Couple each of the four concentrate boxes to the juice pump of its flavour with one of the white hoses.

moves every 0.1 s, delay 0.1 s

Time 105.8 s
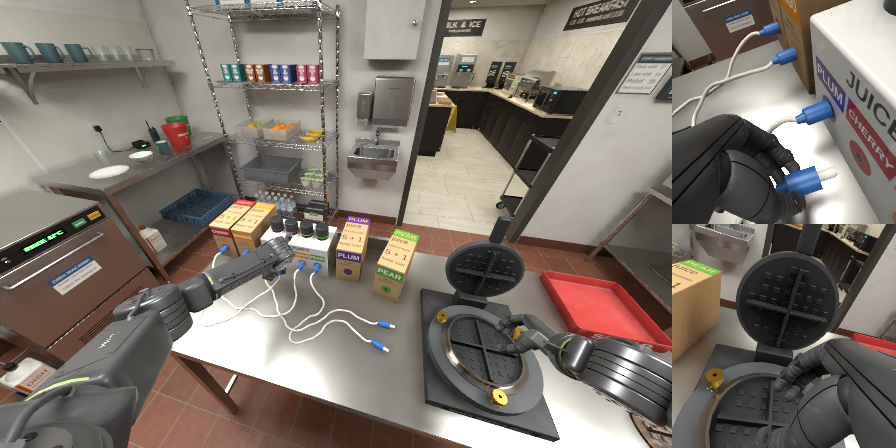C537 R589619308468592522556500583032t513517604i519562606m505562605r492534555l483533550e629563216 L451655385529590532596474486012t512474605i521448606m505449605r492464547l482465543e419593305

L503498515493494501500e529488520
L503498512t504484495i497511496m500504498e522490514
L502498508t504485495e514492509
L501498506e511494507
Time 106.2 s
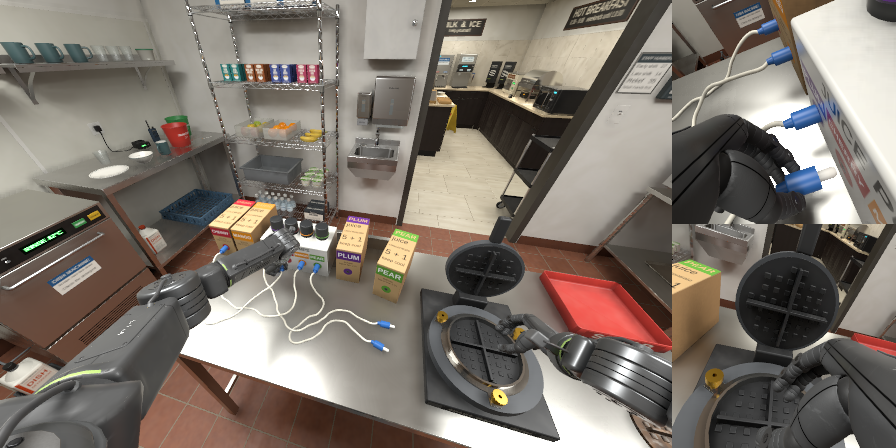C537 R589619308468592522556500583032t513517604i519562606m505562605r492534555l483533550e629563215 L452655389526592527596474493012t512474605i520448606m505449605r492464547l482465543e426590310

L500498506i498511497m500503499e510496506
L501499506
hold
Lt504484495i498512496m500504498
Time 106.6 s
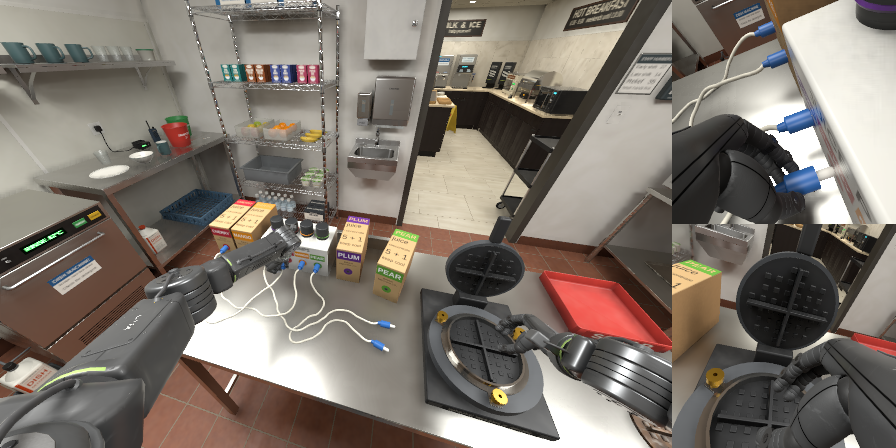C537 R589619308468592522556500583032t513517604i519562606m505562605r492534555l483533550e629563216 L452654391526593527596475494012t511473605i520447606m505449605r492464547l482465543e430588313

Lt505483494i498513495m500506498
Lt505481493i498514494m500506497
Li498514495
hold
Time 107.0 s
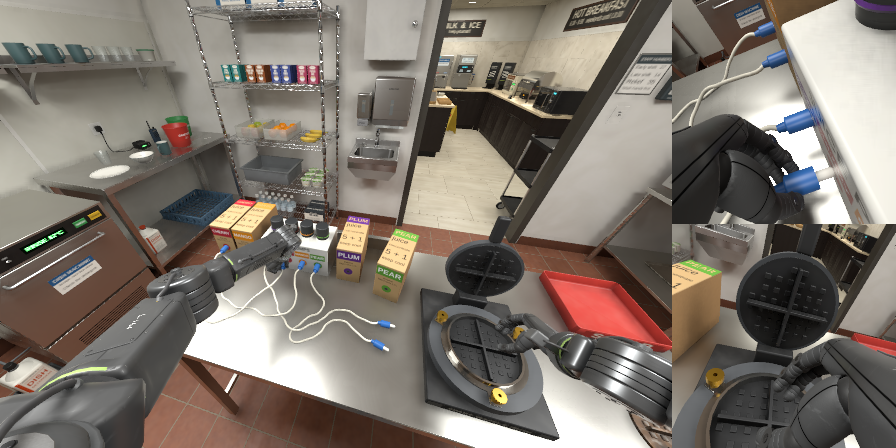C537 R589619308468592522556500583032t513517604i519562606m505562605r492534555l483533550e629563216 L452654392526593527597475494012t511473604i519447606m505449604r492464547l482465543e430588313

L500500500m500506498
L499501495
L498502493
hold
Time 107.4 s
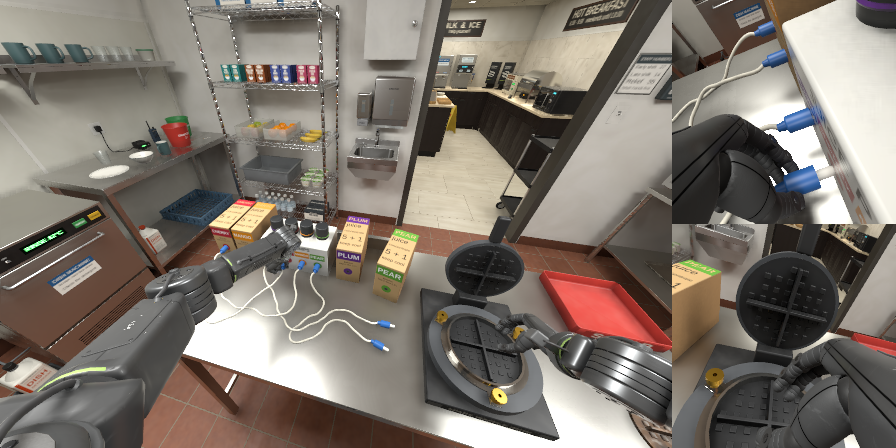C537 R589619308468592522556500583032t513517604i519562606m505562605r492534555l483533550e629563216 L452655391526593527596475493012t512473604i519447606m505449605r492464547l482465543e430589312

L499500497t504487496i499512496m500503499
L500499500
L501499503
L502500505t503486496
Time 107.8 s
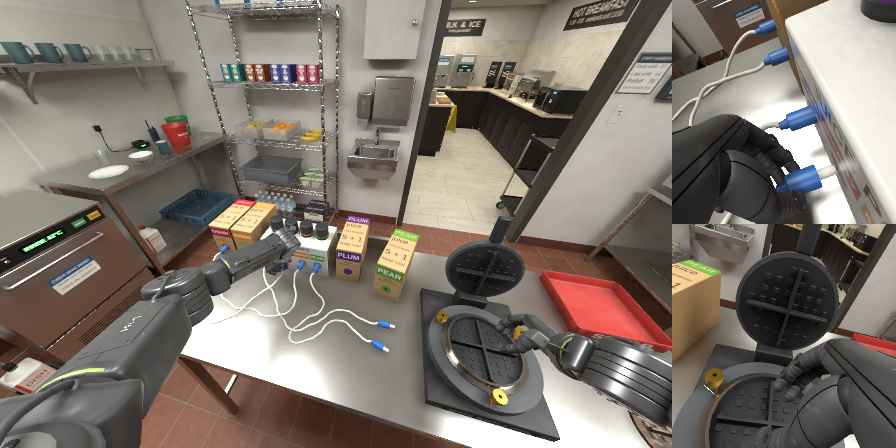C537 R589619308468592522556500583032t513517604i519562606m505562605r492534555l483533550e629563215 L452655390526592528596475493013t513473605i521447606m505449605r492464547l482465543e428589312

L501500505
L501499504m500504498
Lt504484495i498513496m500505498
Lt505482494m500506498
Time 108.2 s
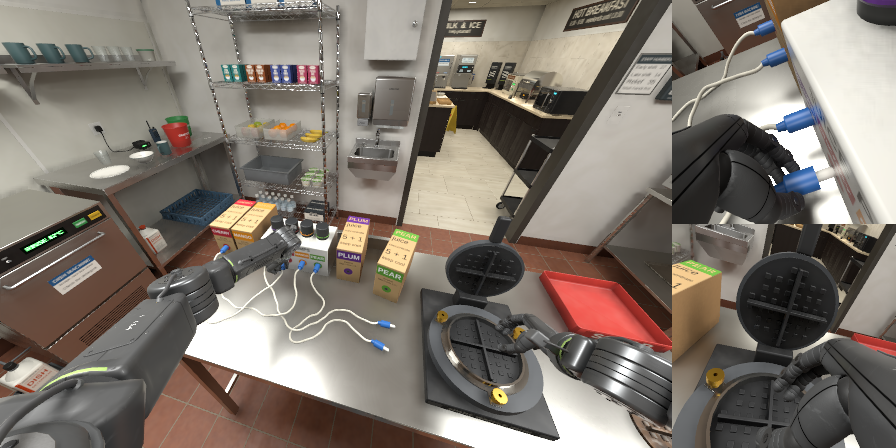C537 R589619308468592522556500583032t513517604i519562606m505562605r492534555l483533550e629563216 L452655392526593527597475494012t511473605i520447606m505449605r492464547l482465543e431589313

Lt506481493i497514495
hold
L501499502m500507497
L499500498
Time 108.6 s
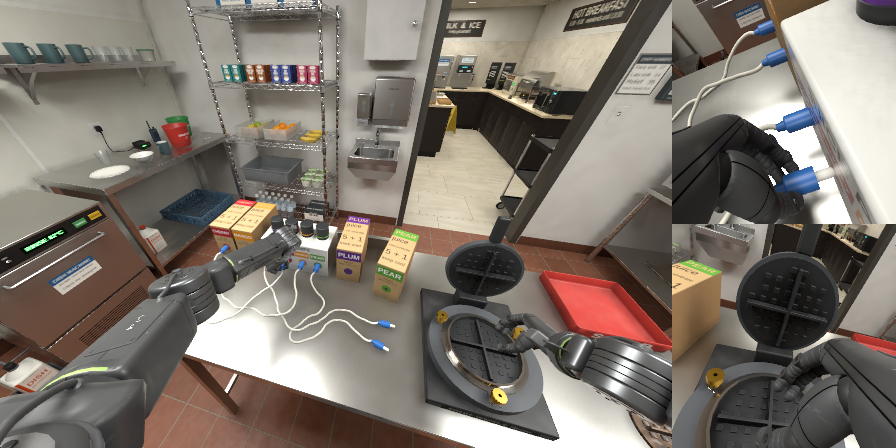C537 R589619309468592522556500583032t513517604i519562606m505562605r492534555l483533550e629563216 L452655392526593527597475494012t511473604i520447606m505448605r492464547l482465543e431589313

L497500494
L497501494
L497500496
L499499499t503487496i499512496m500503499
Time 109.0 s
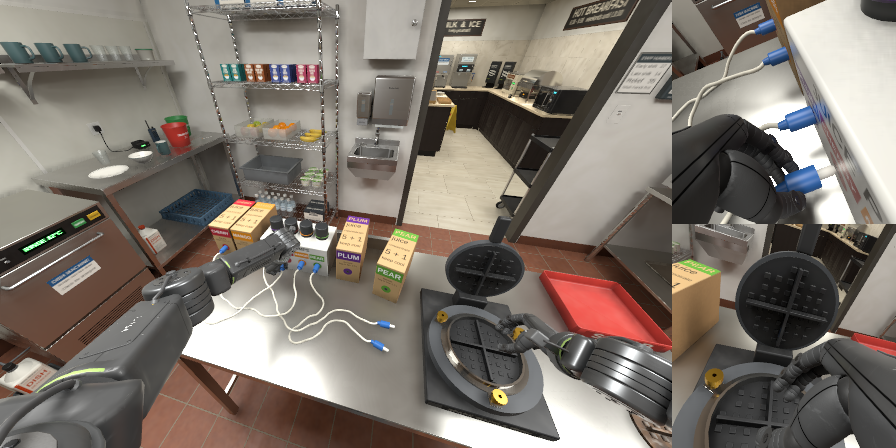C538 R589619308468592522556500583032t513517604i519562606m505562605r492534555l483533550e629563215 L451655390526593527596475493012t513473605i520447606m505449605r492464547l482465543e428589311

L500498502
L501499504
L501499505
L501499504t503485496
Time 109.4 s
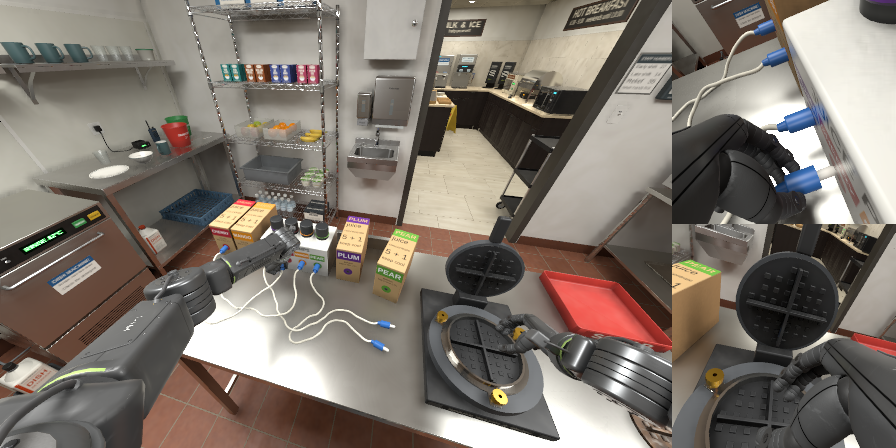C537 R589619308468592522556500583032t513517604i519562606m505562605r492534555l483533550e629563216 L452655391526593527596475493013t512473605i521447606m505449605r492464547l482465543e429589312

Lt504484495i497513496m500505498
Lt505482494i497514495m500506497
Lt506481494m500507497
hold
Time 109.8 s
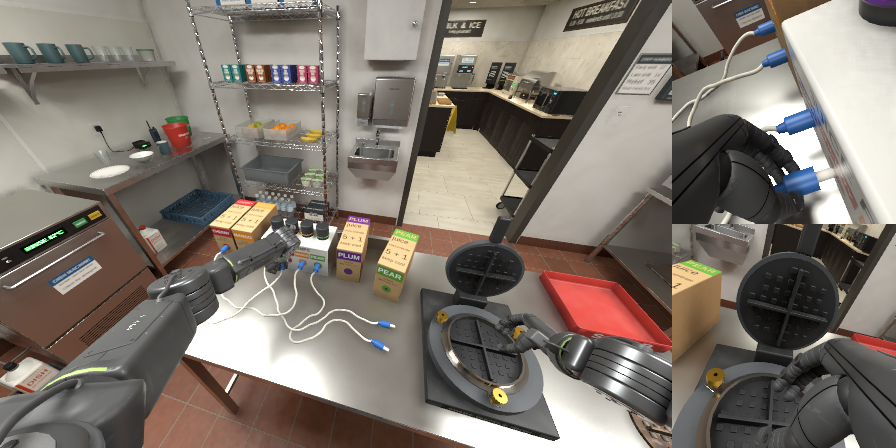C537 R589619308468592522556500583032t513517604i519562606m505562605r492534555l483533550e629563216 L452655392526593527597475494012t511473605i520448606m505449605r492464547l482465543e431589313

hold
L500499498
L499499494
L498499489501500500500e486498496
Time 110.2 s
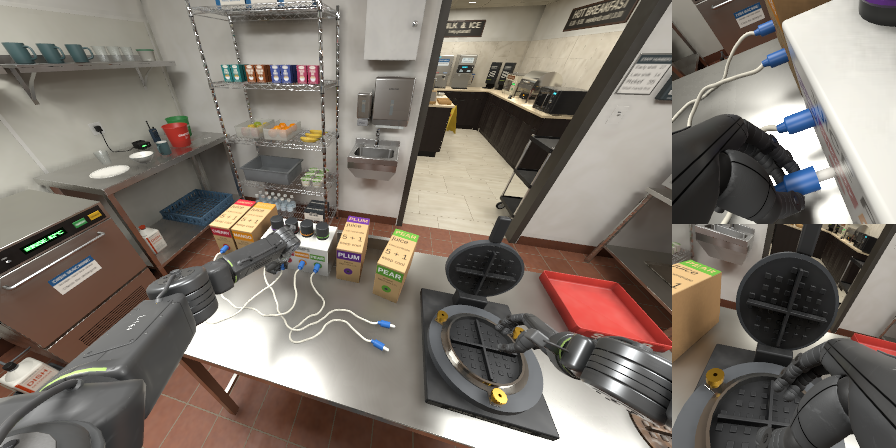C537 R589619308468592522556500583032t513517604i519562606m505562605r492534555l483533550e629563216 L452655391526593527597475494012t512473605i520448606m505449605r492464547l482465543e430589313

L498499485e483496496
L498497482501500500500t504486496i498512496m499503499e482495495
L498496483502499499500e484495496
L499497488
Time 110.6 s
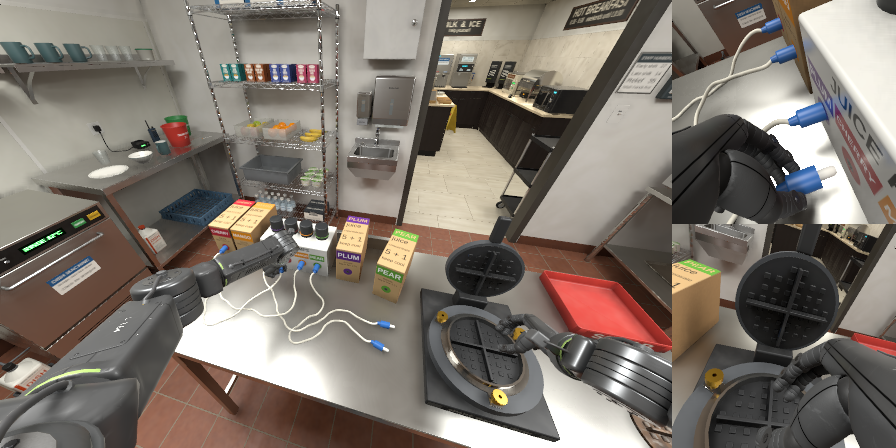C537 R589619308468592522556500583032t513517604i519562606m505562605r492534555l483533550e629563215 L451655386526592529597475493013t513474605i520448606m505449605r492464547l482465543e424588310

L499499493m500503499
hold
hold
hold
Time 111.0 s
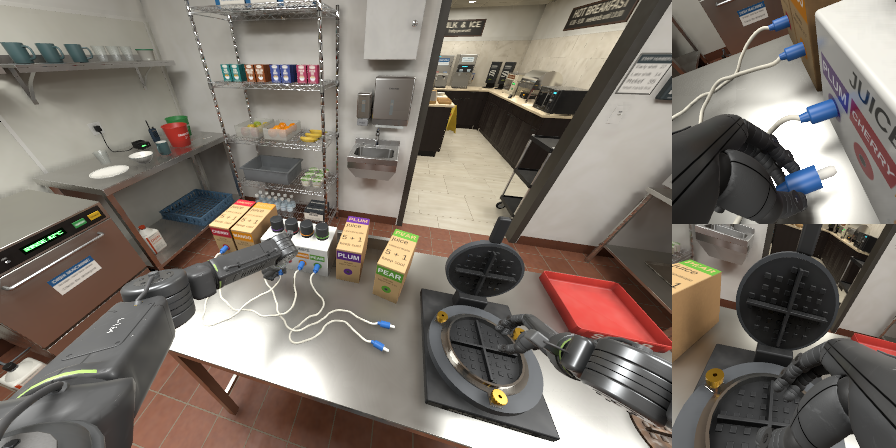C537 R589619308468592522556500583032t513517604i519562606m505562605r492534555l483533550e629563216 L451655384526592530596474494013t513474605i520448606m505449605r492464547l482465543e421587310

hold
L500499505503505500500
L500499511506508500500
L500499513506507500500
L501499511t502485495
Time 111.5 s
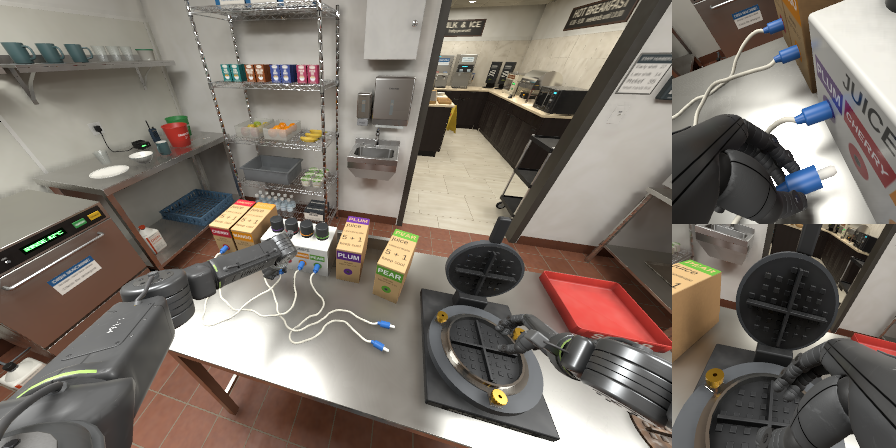C537 R589619308468592522556500583032t513517604i519562606m505562605r492534555l483533550e629563216 L451655386528591531596474489013t513474605i520448606m505449605r492464547l482465543e421588310

L502499508
L502499507
L502499506
L501499506
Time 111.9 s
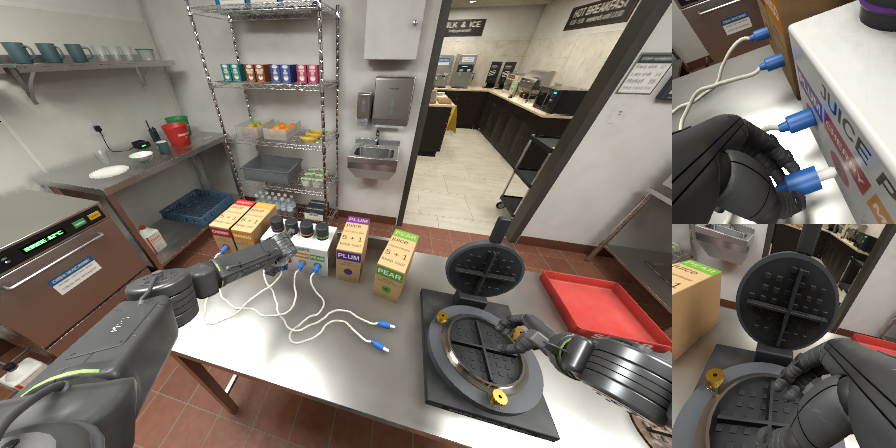C537 R589619308468592522556500583032t513517604i519562606m505562605r492534555l483533550e629563216 L452655390529590533596475485013t512474605i520448606m505449605r492464547l482465543e423588310

hold
hold
L500499500
hold
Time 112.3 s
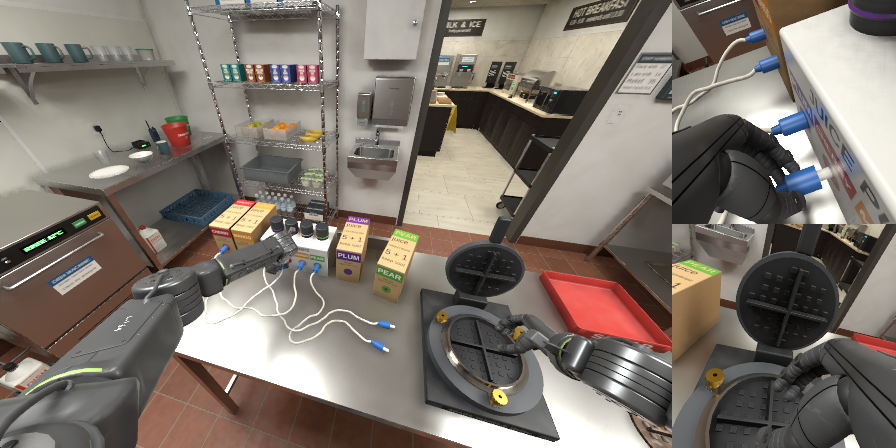C537 R589619308468592522556500583032t513517604i519562606m505562605r492534555l483533550e629563215 L452655392529590533596475485013t512474605i521448606m505449605r492464547l482465543e425588311

hold
L501499503t504484494i497513495m500504498
L502499507t504480492i497515494m500506497
L502499510t504479492
L503499512t504476490i498516493m500507497
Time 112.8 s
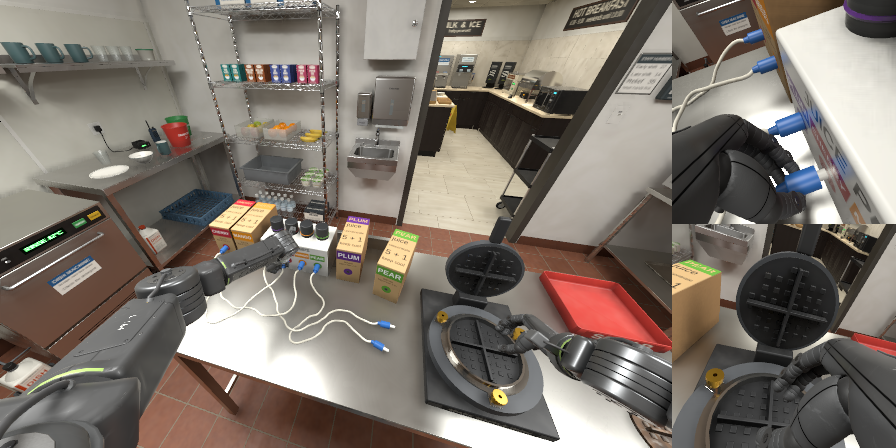C537 R589619308468592522556500583032t513517604i519562606m505562605r492534555l483533550e629563216 L453655393529590533596475485012t512474605i520448606m505449605r492464547l482465543e426588312

L503499512t505473489i497518493m500508497
L504499513t507468485i497519491m500510495
L504499512t507464482i497519492m499514493
L503499510501501500500t508462479i496520491m499516492
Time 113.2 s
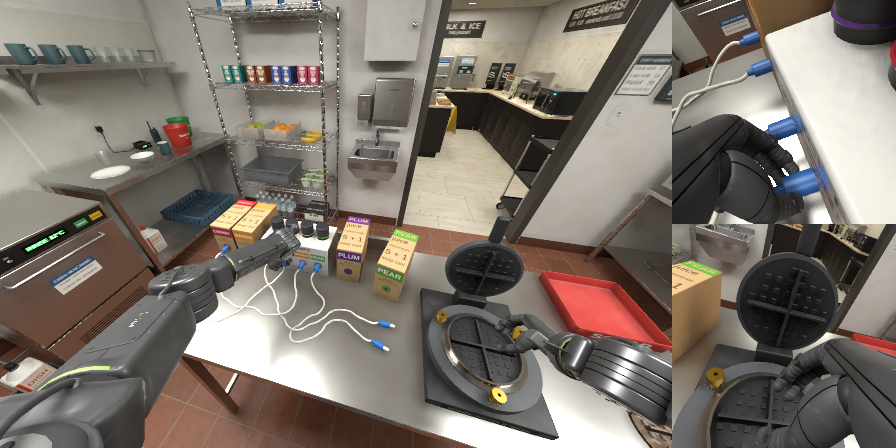C537 R589619309468592522556500583032t513517604i519562606m505562605r492534555l483533550e629563217 L453655397529590533596475486012t510474605i520449605m505450604r492464547l482465543e432588315

L501500505t508463480i494518492m500515492
L500500499t509465482i492515494m502514493
L499500496t508468484i491513495m501513494
L499500496t506470487i492513495m498512495
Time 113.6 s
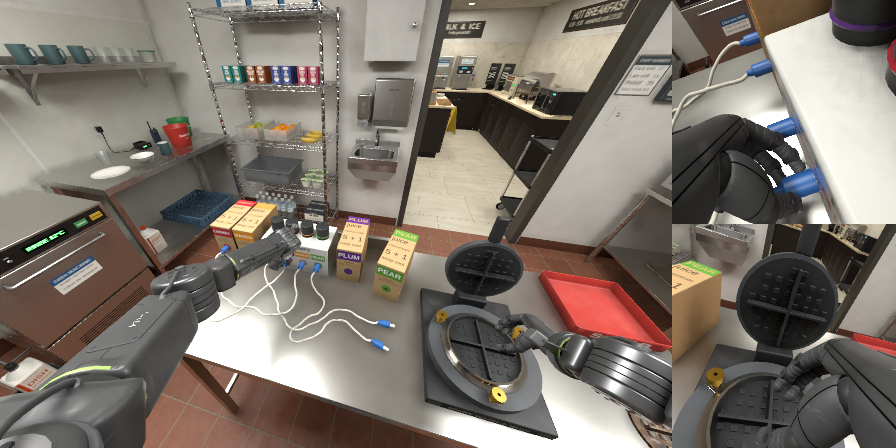C537 R589619309468592522556500583032t513517604i519562606m505562605r492534555l483533550e629563217 L453655396528590533596475486011t510473604i525451605m506449604r492464547l482465543e431588314

L499500496t505474489i494513495m498511495
Lt505476490i496515494m500510495
Lm501509496
Lt504476490
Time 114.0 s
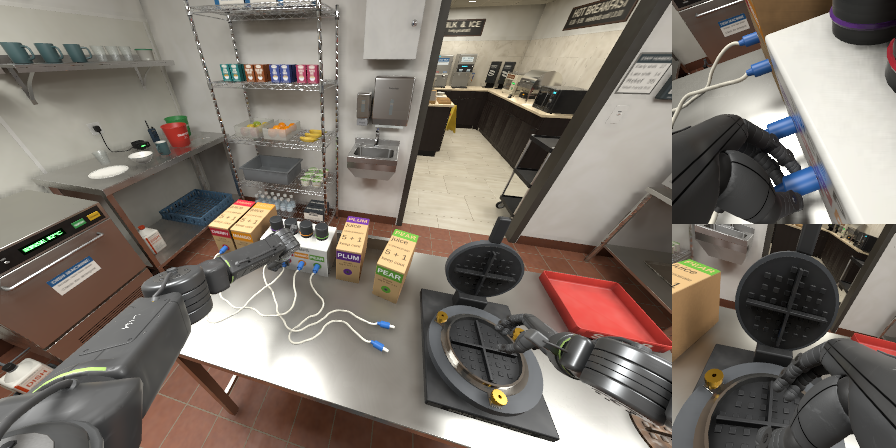C537 R589619308468592522556500583032t513517604i519562606m505562605r492534555l483533550e629563216 L453654394529590533596475485011t511473604i522448606m504449605r492464547l482465543e428588312

Lt503475489m500510495
hold
L499500498t501486496i497508498m500505498
L499500499t500501500i500501500m500501500
Li500499500m500499500
L499499499t500501500i500498500m500498500
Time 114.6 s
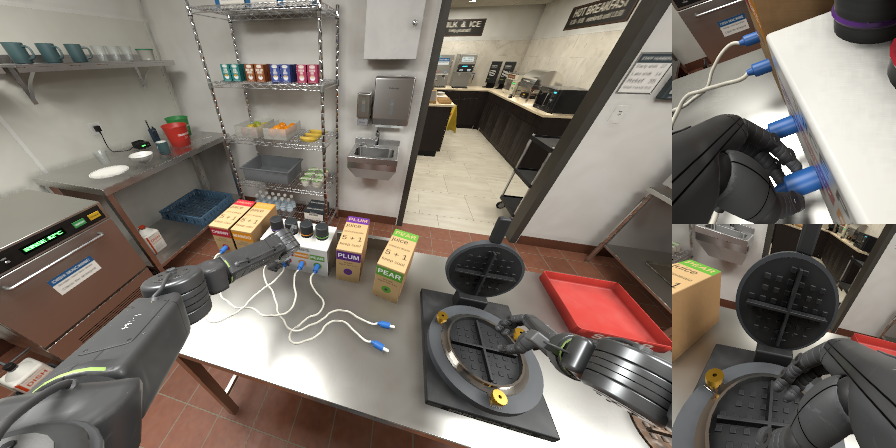C537 R589619308468592522556500583032t513517604i519562606m505562605r492534555l483533550e629563215 L453654394529590533596475485013t511474605i523448606m505449605r492464547l482465543e428588312

Lt500501500i500498500m500497500
L499498499t500502499i500497499m500496500
L499497498t500508499i499492499m500491500r500501503l500501503
L498495497i498492499m500491500l500501502
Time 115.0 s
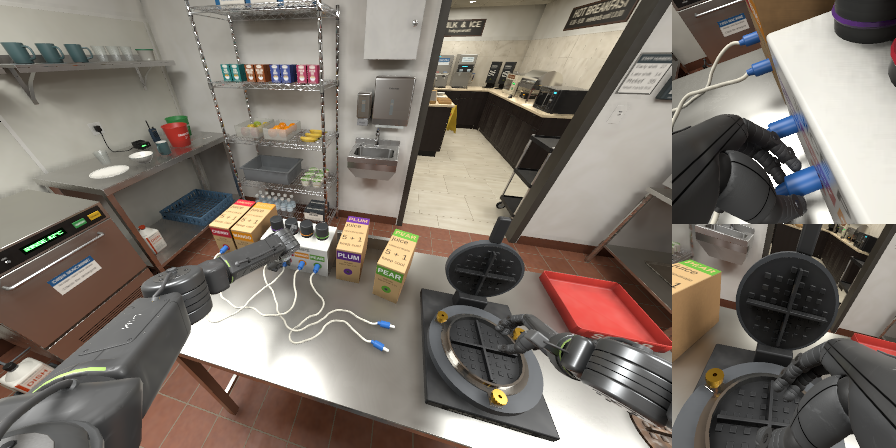C537 R589619308468592522556500583032t513517604i519562606m505562605r492534555l483533550e629563215 L453654394529590533596475485018t511476605i523445606m505446605r492464547l482465543e428588312

L497492496t501506500i497494500m500494500r500502506l501502505
L495486493i498498500r500501503l500500503
L494477489l500500503e480488498
L492465485r500500502l500500501e471479496
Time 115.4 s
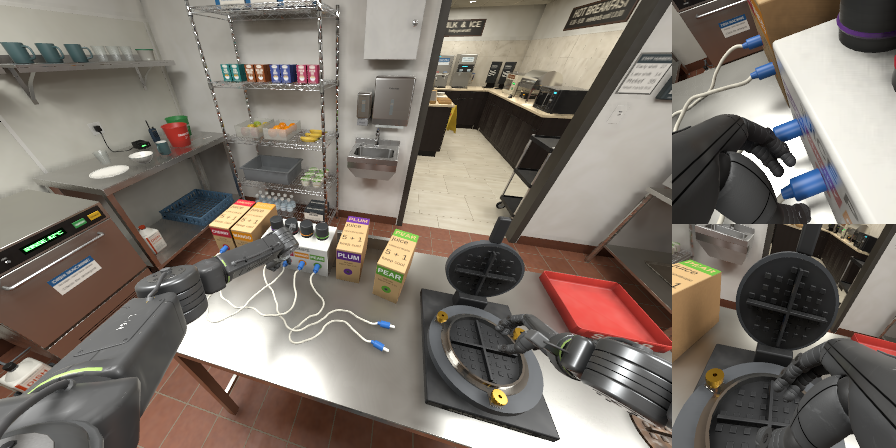C537 R589619308468592522556500583032t513517604i519562606m505562605r492534555l483533550e629563215 L452652393529590533596475485033t512483604i521438605m505438605r492466552l482467547e425587312

L498462480500504500500l500500501e469472497
L510466475501511500500t500499500e472471497
L522479473502517501500r500500502l500500501e480474498
L531492474503521502500e489484499
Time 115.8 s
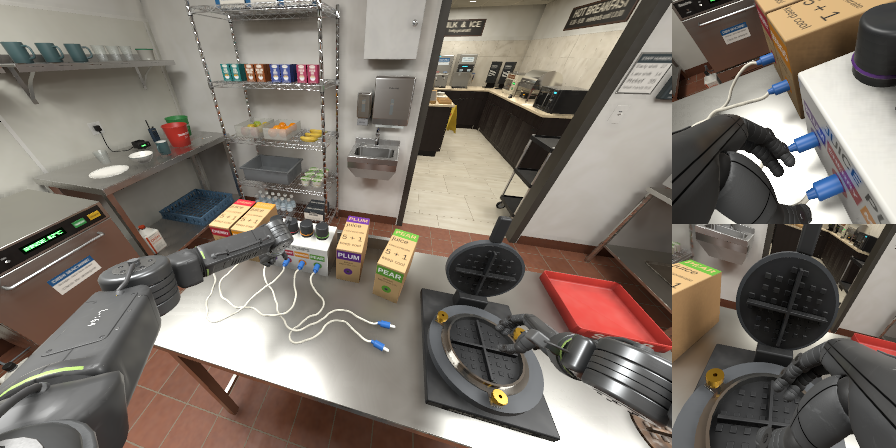C537 R589619308468592522556500583032t513517604i519562606m505562605r492534555l483533550e629563215 L452640388530590533595475480033t512484604i520438605m505438605r492466554l481466548e415579310

L535502476503523502500e496493500
L537506478503524502500l501501501
L538506478503524501500
L538506478503524501500
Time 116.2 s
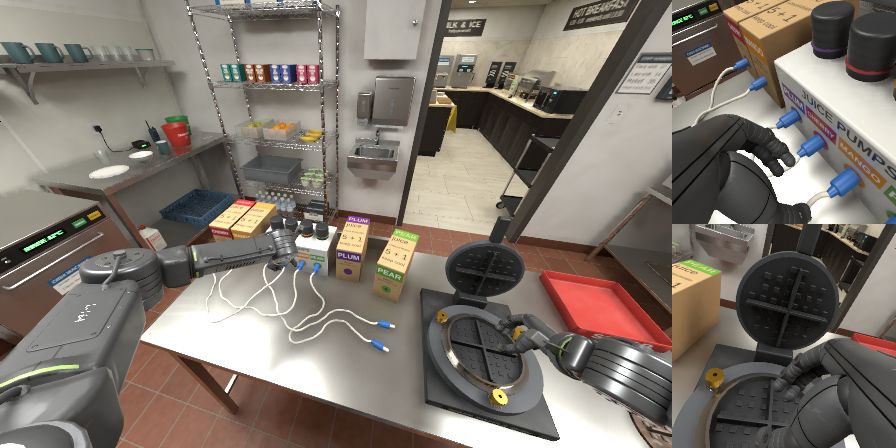C537 R589619308468592522556500583032t513517604i519562606m505562605r492534555l483533550e629563216 L463639380535589528587479456033t512483604i520438605m505438605r492466555l482467549e412575310

L538506478503524502500
L538507479503524502500
L538507479504524502500
L537506479504524501500
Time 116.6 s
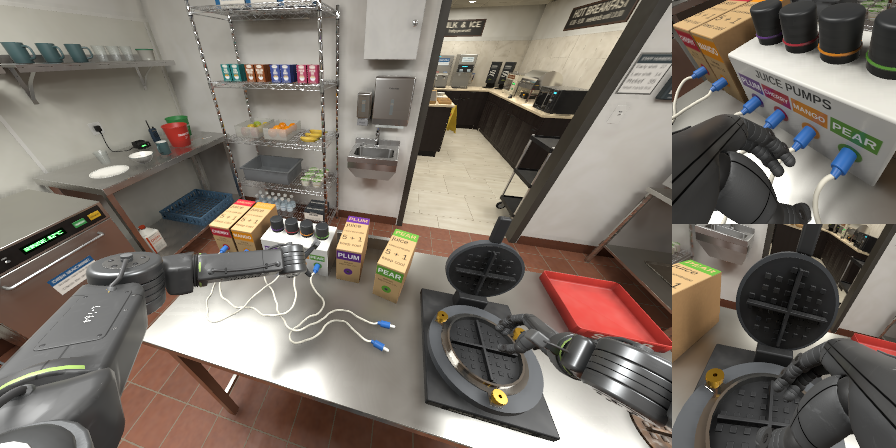C537 R589619308468592522556500583032t513517604i519562606m505562605r492534555l483533550e629563216 L476642372540589520572483433033t512483604i520438605m505438605r492466555l482467550e413577310

L538506479504524501500
L537506479503524501500
L537506479503523502500
L537506479504523502500
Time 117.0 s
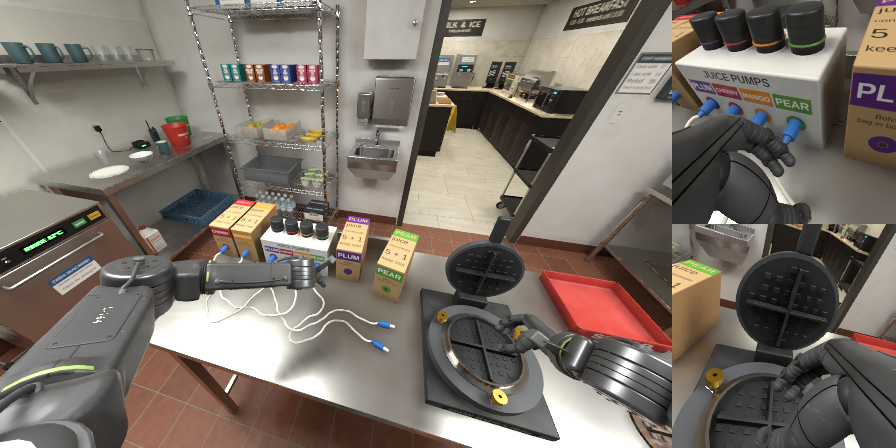C537 R589619308468592522556500583032t513517604i519562606m505562605r492534555l483533550e629563216 L490644365543589513550488414033t512483604i520438605m505438605r492466555l482467550e416580311

L538506479504524502500e515504506
L538506479504524501500e516503506
L538506479503524501500e517502507
L538506479503523501500e519502507
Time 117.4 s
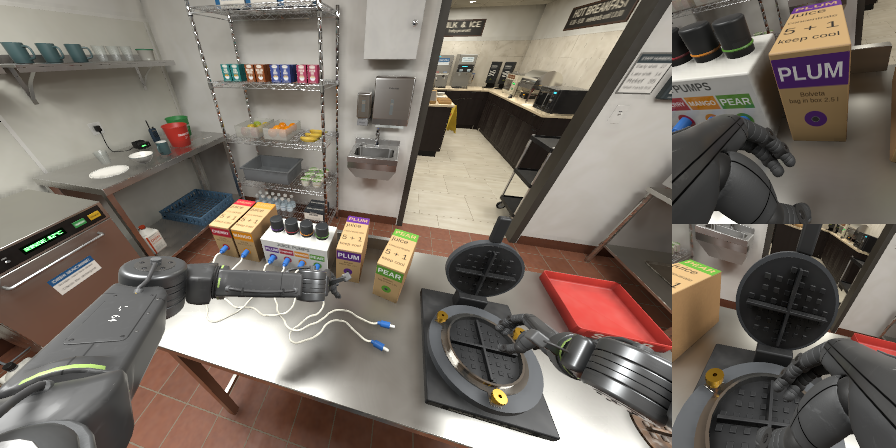C537 R589619308468592522556500583032t513517604i519562606m505562605r492534555l483533550e629563216 L503646358543590504525493403033t512483604i520438605m505438605r492466555l482467550e421581312

L537506479504523502500
L538506479504524502500
L536506480504523502500
L533505481503521501500
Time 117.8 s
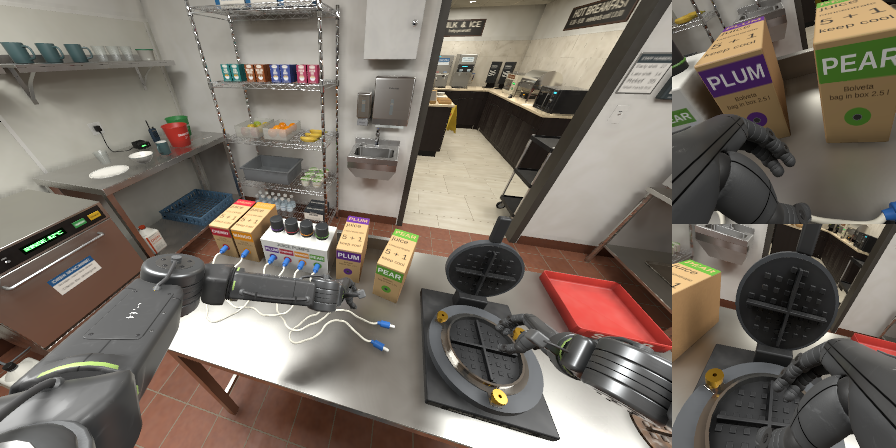C537 R589619308468592522556500583032t513517604i519562606m505562605r492534555l483533550e629563216 L516649351541591497498497400033t512483604i520438605m505438605r492466555l482467550e427582314

L525503485502516501500
L514501491
hold
hold
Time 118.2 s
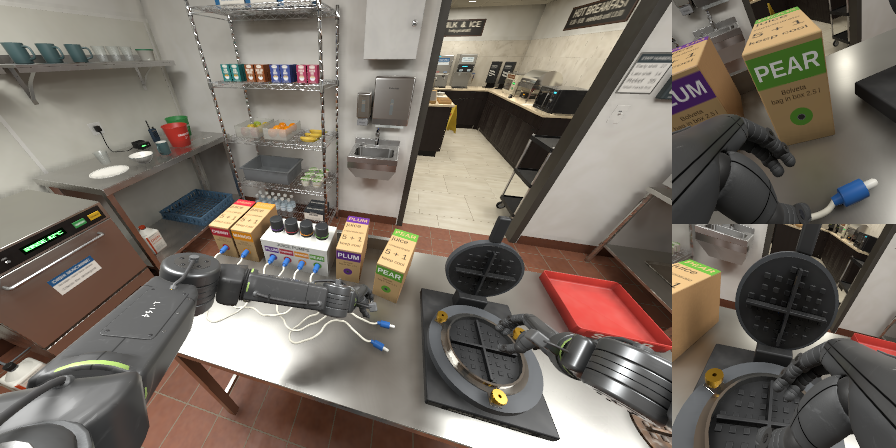C537 R589619308468592522556500583032t513517604i519562606m505562605r492534555l483533550e628563216 L525650346538592491477500403033t512483604i520438605m505438605r492466555l482467550e433583316

hold
hold
hold
L499500500
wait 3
L505508497500501500500
L512516495500502500500e516509500
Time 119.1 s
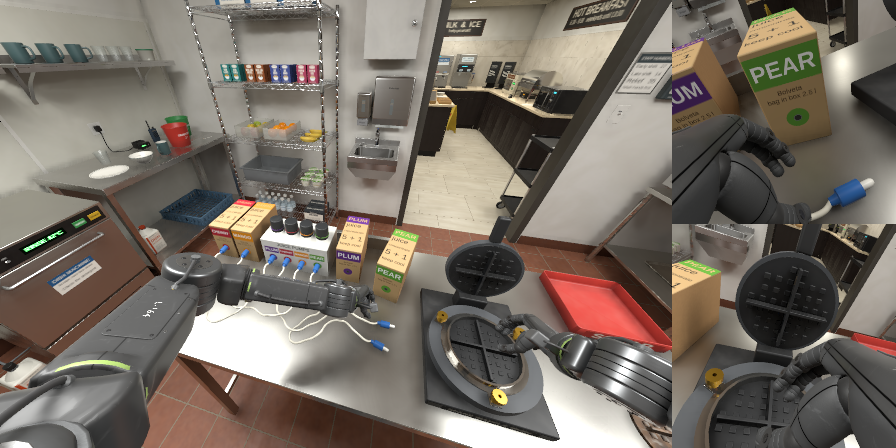C537 R589619308468592522556500583032t513517604i519562606m505562605r492534555l483533550e629563216 L526650346538592491477500403033t512483604i520438605m505438605r492466555l482467550e433583316

L517524494500503500500e522515498
L520527493e524516497
L517526494
L514523494
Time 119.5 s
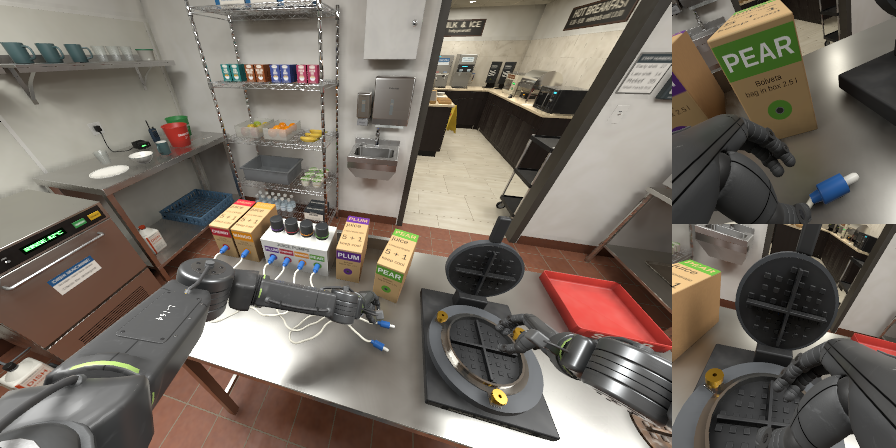C537 R589619308468592522556500583032t513517604i519562606m505562605r492534555l483533550e629563216 L531657344538592490474500403033t512483604i520438605m505438605r492466555l482467550e439587315

L510519496501501500500
L507515497
L504509498
hold
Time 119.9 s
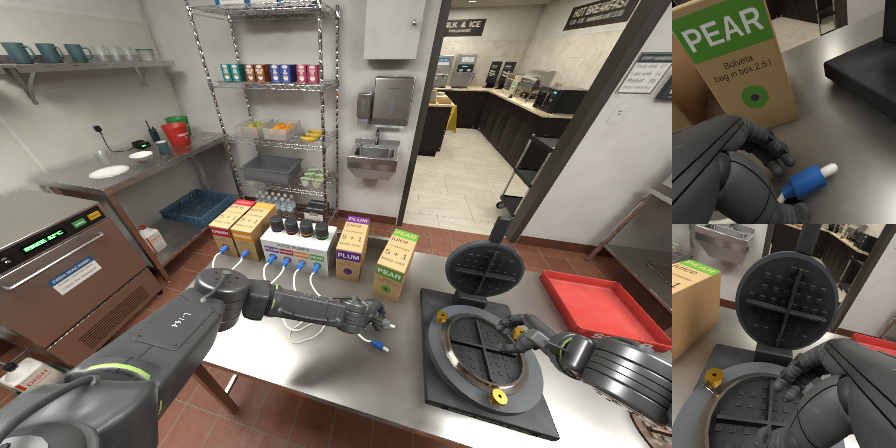C537 R589619308468592522556500583032t513517604i519562606m505562605r492534555l483533550e628563216 L535665343537592490473500404033t512483604i520438605m505438605r492466555l482467550e444592314

L500501499
Lm500500501
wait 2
Lt500495500i500506500m500504501
Lt500490500i500511500m500509501
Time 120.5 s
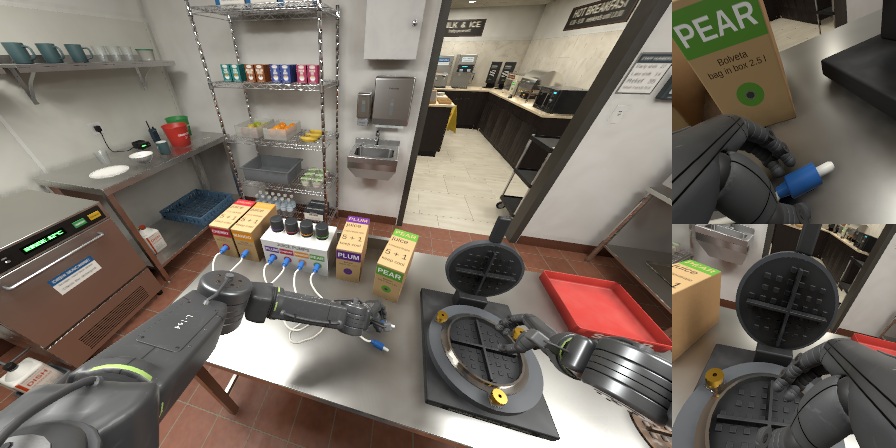C537 R589619308468592522556500583032t513517604i519562606m505562605r492534555l483533550e629563216 L536666343537592490473500404032t512483604i520438605m505439605r492466555l482467550e445593313

Lt500489500i500512500m500511500
Lt500494500i499504500m500506500
Lt501496499i499502499m500501499
Lt502489496i498506497m500501498r500500498l500500498
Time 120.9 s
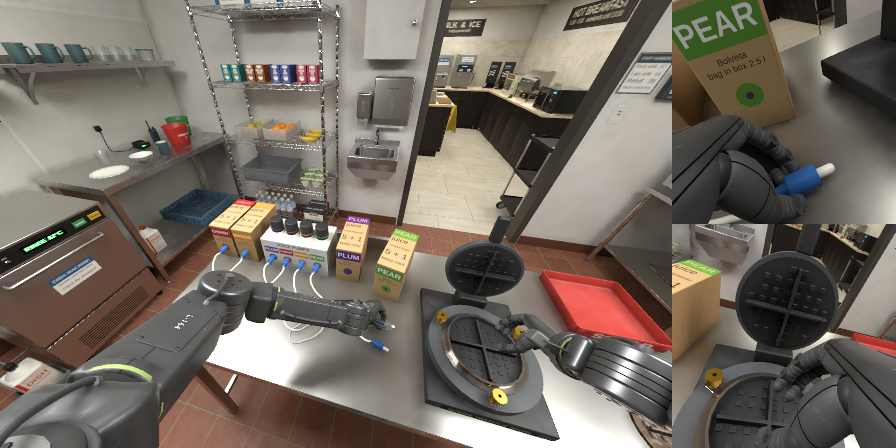C537 R589619308468592522556500583032t513517604i519562606m505562605r492534555l483533550e629563216 L536666343537592490473501404016t512475605i520446606m505447605r492466555l482467550e445593313

Lt502484494i498509497m500504498
Lr500500497l501500498
L498494500499498499500i499511497m500505499l501500498
L498484500497496498500r500500498
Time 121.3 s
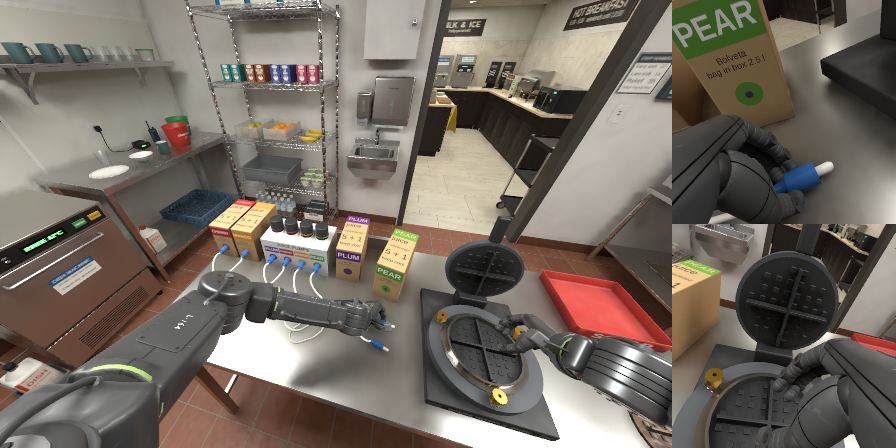C537 R589619308468592522556500583032t513517604i519562606m505562605r492534555l483533550e629563216 L536666343537592490473500404013t513472603i520445605m505448604r492466553l482467548e445593313

L496475501494491497500t501489497i499511497m500504499r500500498l500500498e493488506
L493471503491486496500t502492498i498509497m500503499r500500498l500500498e490486506
L489474505489483495500r500500498e488489504
L486480507488481494500t503491497r500500498l500500498e487493501
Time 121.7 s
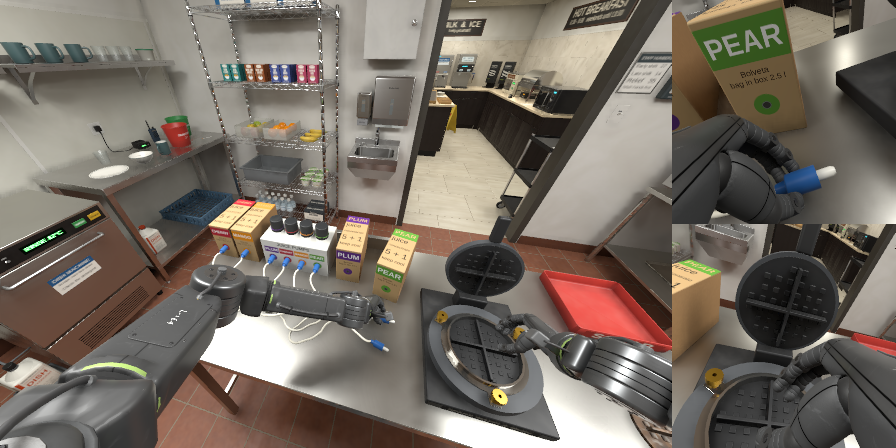C537 R589619308468592522556500583032t513517604i519562606m505562605r492534555l483533550e628563216 L535658343542590488485494401013t511473604i520447605m506448604r492466551l482467546e443590314

L483487508488481494500t503490497i499507498m500502499r500500498l500499498
L482492508488480494500
L481496509488480494500
L482498509487480494500r500499499l500499499
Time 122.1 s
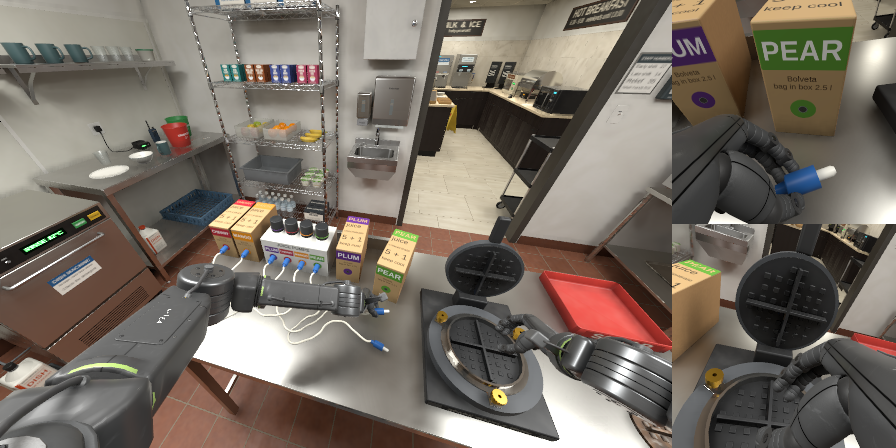C537 R589619308468592522556500583032t513517604i519562606m505562605r492534555l483533550e629563216 L530654346551585486506480402013t511474604i521447605m506448604r492466548l482466544e438589314

L481499509487480494500
L481500509488480494500
L481500509488481494500e490500498
L481500509488481494500t504490497r499499499e491500498
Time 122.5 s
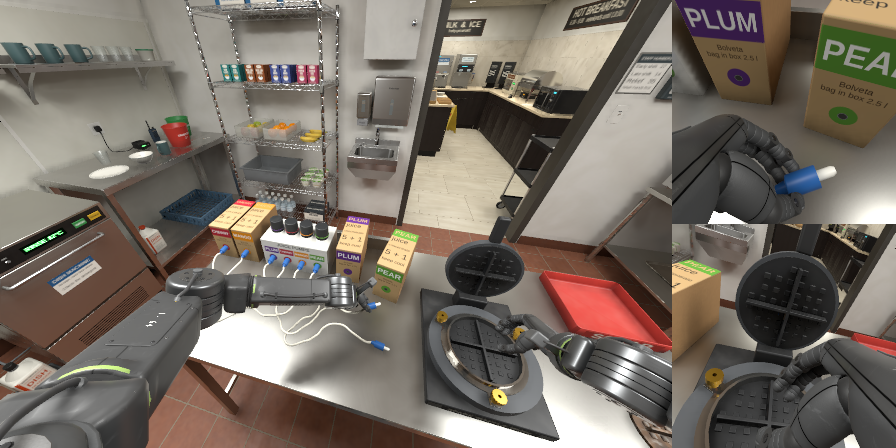C537 R589619308468592522556500583032t513517604i519562606m505562605r492534555l483533550e629563216 L524654349560579487527464410013t511473604i521447605m506448604r492465548l482465543e434590313

L482500509488480494500e492499498
L481500509488480494500
L481500509487480494500
L481500509487481494500
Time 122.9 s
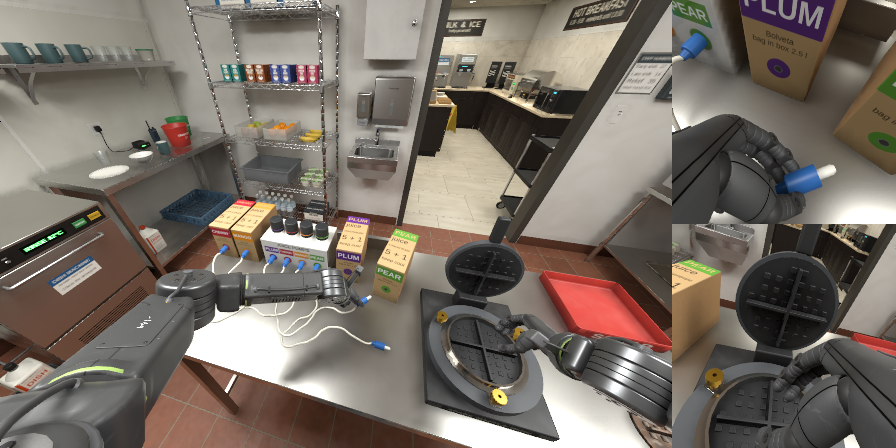C537 R589619308468592522556500583032t513517604i519562606m505562605r492534555l483533550e629563216 L518654353568572491543450425013t512473604i521447605m506448604r491465547l482465543e431590312

L481499509488480494500
L482499508488480494500
L482500508488480494500
L482500508488481494500
